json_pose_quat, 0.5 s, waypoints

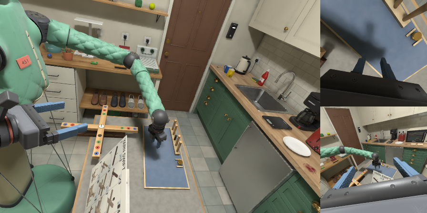R 464 -419 530, 70 69 -18, 71 -71 5, 110. L 797 -84 97, 9 7 -99, 59 -81 0, 41. Camera 613 -803 872, 17 81 -57, 98 -6 21
{"right": {"position": [0.464, -0.419, 0.530], "rotation": [0.229, -0.703, -0.307, -0.600], "gripper": 0.110}, "left": {"position": [0.797, -0.084, 0.097], "rotation": [0.020, -0.950, -0.307, -0.056], "gripper": 0.041}}

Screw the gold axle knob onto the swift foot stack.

{"right": {"position": [0.465, -0.419, 0.530], "rotation": [0.228, -0.702, -0.308, -0.600]}, "left": {"position": [0.954, -0.141, 0.068], "rotation": [0.001, -0.816, -0.578, -0.006]}}
